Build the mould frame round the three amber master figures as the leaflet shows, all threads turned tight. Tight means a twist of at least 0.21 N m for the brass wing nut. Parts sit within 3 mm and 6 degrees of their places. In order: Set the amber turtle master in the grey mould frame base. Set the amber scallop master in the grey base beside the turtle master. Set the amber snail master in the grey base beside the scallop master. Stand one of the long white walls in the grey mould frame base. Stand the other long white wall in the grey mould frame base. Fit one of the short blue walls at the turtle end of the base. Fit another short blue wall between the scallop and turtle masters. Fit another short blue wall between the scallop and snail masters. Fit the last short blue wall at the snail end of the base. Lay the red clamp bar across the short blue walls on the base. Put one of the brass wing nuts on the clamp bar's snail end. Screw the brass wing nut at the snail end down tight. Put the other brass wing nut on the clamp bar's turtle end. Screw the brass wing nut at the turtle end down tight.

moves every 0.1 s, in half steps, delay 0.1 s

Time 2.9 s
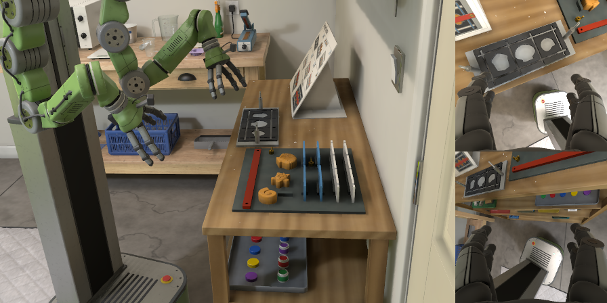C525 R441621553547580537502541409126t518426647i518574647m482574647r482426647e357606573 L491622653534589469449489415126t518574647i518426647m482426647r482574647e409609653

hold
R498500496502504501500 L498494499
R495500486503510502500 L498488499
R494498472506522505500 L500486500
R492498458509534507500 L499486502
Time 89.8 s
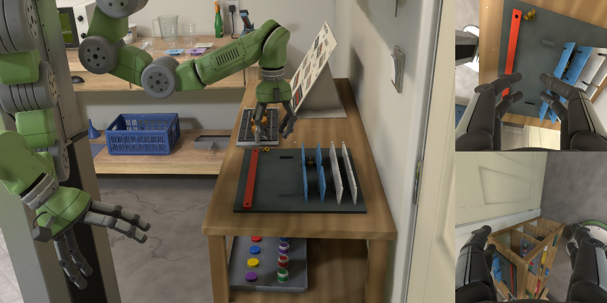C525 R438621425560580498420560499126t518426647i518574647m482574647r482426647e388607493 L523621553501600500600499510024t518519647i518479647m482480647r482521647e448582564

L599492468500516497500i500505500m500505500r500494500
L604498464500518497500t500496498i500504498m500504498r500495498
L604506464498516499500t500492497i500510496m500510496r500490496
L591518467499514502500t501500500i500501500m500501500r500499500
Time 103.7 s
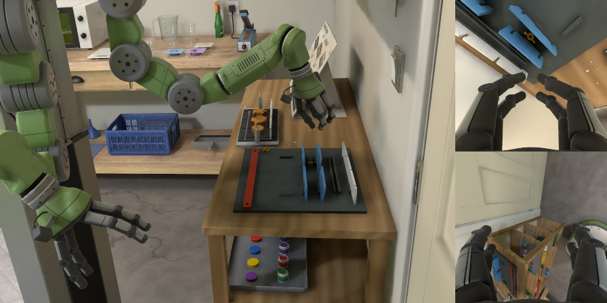C525 R438621425560580498420560499126t518426647i518574647m482574647r482426647e388607493 L556623569533594504440518578018t518517646i518483646m482484646r482517646e462595568

L533502425492422519500
L533502425502426520500
L532504423509436517500
L529506426515450514500
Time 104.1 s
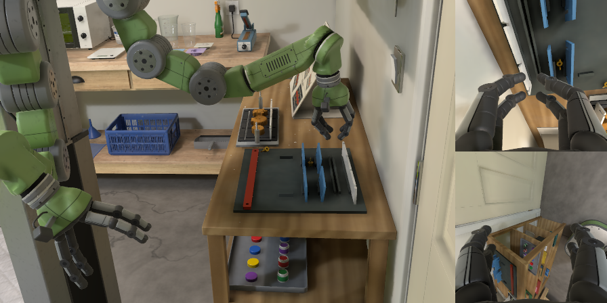C525 R438621425560580498420560499126t518426647i518574647m482574647r482426647e388607493 L563625552514598516406508532018t518517646i518483646m482484646r482517646e480586559

L525508436513468510500
L519510449508482503500
L510516470503492500500
L505518486
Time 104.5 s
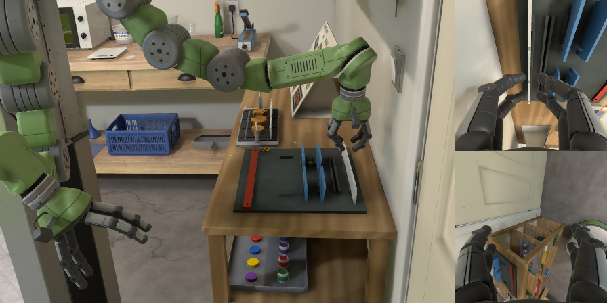C525 R438622425560580498420560499126t518426647i518574647m482574647r482426647e388607494 L568627539502596526401500510018t518517646i518483646m482484646r482517646e493575547

L501514498
L499508502
hold
L497502500500500500500
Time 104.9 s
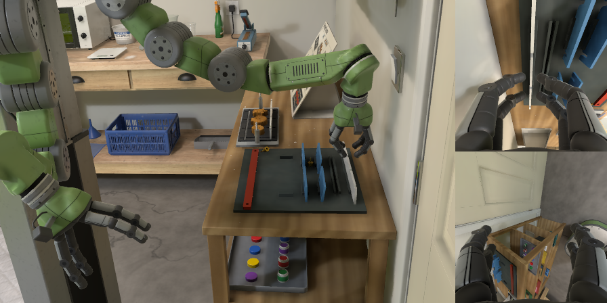C525 R438621425560580498420560499126t518426647i518574647m482574647r482426647e388607494 L569630538503597526401500510018t518517646i518483646m482484646r482517646e494574546

hold
hold
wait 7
L498500503
hold
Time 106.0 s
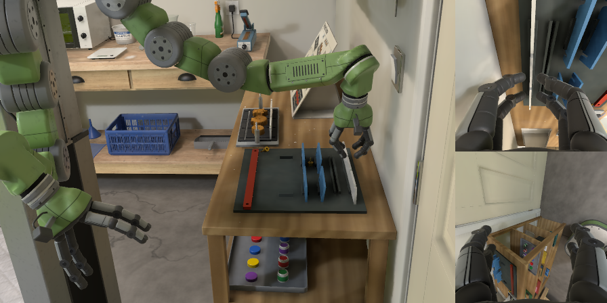C525 R438621425560580498420560499126t518426647i518574647m482574647r482426647e388607493 L569631538503597526401500510018t518517646i518483646m482484646r482517646e494574546

hold
hold
L498508496
L498518493
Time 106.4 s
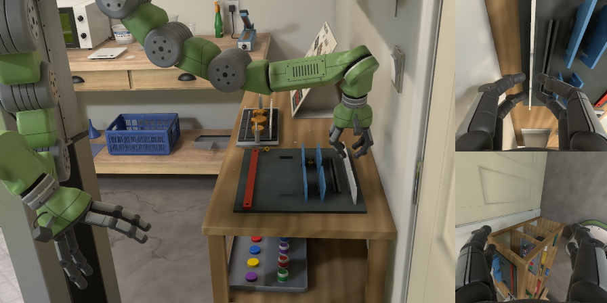C525 R438621425560580498420560499126t518426647i518574647m482574647r482426647e388607493 L569631539503597526401500510018t518517646i518483646m482484646r482517646e494575546

L497524490
L498528493
L498528496
L497526500
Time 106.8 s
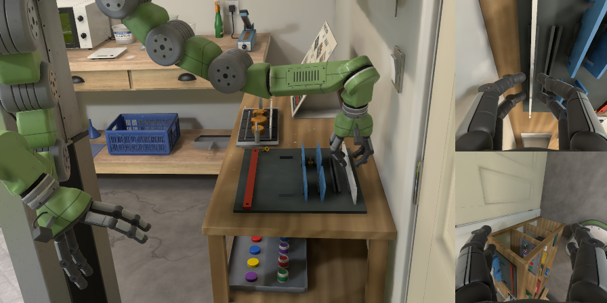C525 R438621425560580498420560499126t518426647i518574647m482574647r482426647e388607493 L569637537502597526400500510018t518517646i518483646m482484646r482517646e494575545

L497520500
L497512500
hold
hold
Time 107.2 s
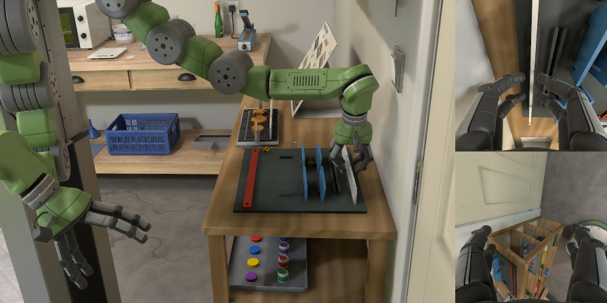C525 R438621425560580498420560499126t518426647i518574647m482574647r482426647e388607493 L569642537502597526400500510018t518517646i518483646m482484646r482517646e494576545

hold
Lt500496500i500504500m500504500r500495500
hold
Li500504500m500504500
Lt500496500i500504500m500504500r500495500
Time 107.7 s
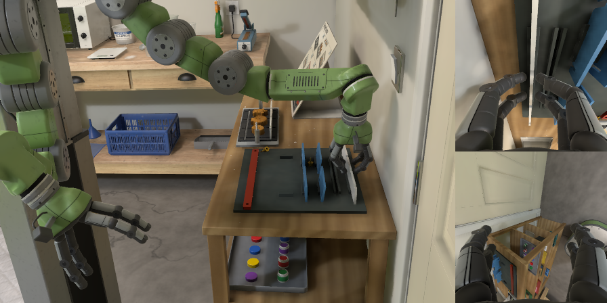C525 R438621425560580498420560499126t518426647i518574647m482574647r482426647e388607493 L569641537503597526401500510012t518514646i518485646m482486646r482514647e494576545

Li500504500m500504500r500495500
Lt500496500i500504500m500504500r500495500
Lt500496500i500505500m500504500r500495500
Li500505500m500499500r500499500
